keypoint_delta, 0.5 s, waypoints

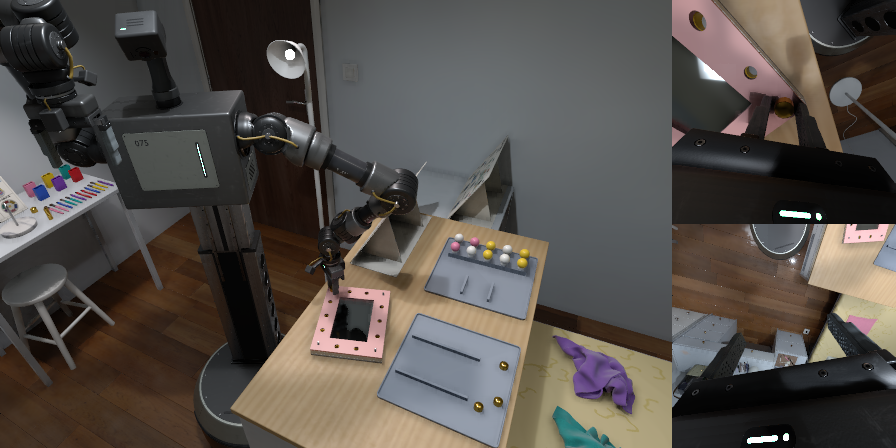R -513 358 751, 0 100 0, 100 0 -1, 110. L -75 1057 1084, 0 100 0, -41 0 91, 34. Base. Camera 1100, -4 59 81, 100 6 0

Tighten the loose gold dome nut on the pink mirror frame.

R500500500 L500499500483500481516500518 B500500500
